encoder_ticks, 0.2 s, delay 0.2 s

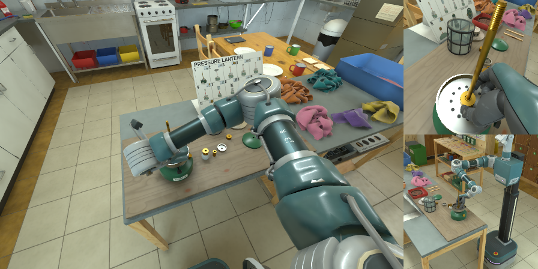R joints 88 21 -108 113 -126 109 1, 504 -50 121, 43 8 -90, 19 -98 0, 12, tips 15 29 124, 16 67 125, 7 45 63, -10 42 57, -22 42 51. Torso joints 705. Base. Head -20 48. Camera 129 -28 624, 63 -23 -74, -34 -94 0
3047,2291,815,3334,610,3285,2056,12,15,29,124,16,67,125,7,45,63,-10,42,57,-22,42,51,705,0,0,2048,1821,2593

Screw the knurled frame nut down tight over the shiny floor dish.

3040,2143,845,2979,1009,3379,2473,0,17,46,119,18,49,120,7,45,63,-11,42,56,-22,42,51,704,0,0,2048,1822,2593
